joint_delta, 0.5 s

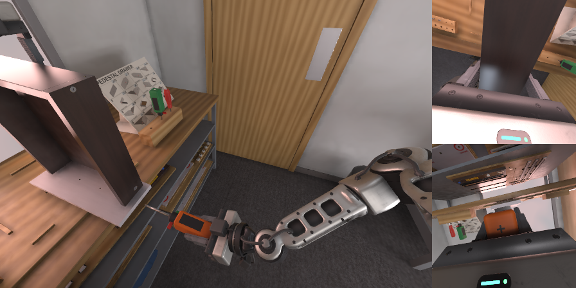R joints 66 34 -127 117 -48 -37 -71, 322 34 58, 42 82 -39, -89 45 0, 42. L joints 122 42 -107 56 -76 107 -105, 527 378 414, 2 4 -100, 90 -44 0, 87. Torso joints 479. Base. Camera 126 -7 539, 75 -8 -66, -10 -99 0

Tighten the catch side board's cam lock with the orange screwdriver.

R498503500502495499501490 L496511494520502488504479 B500500500
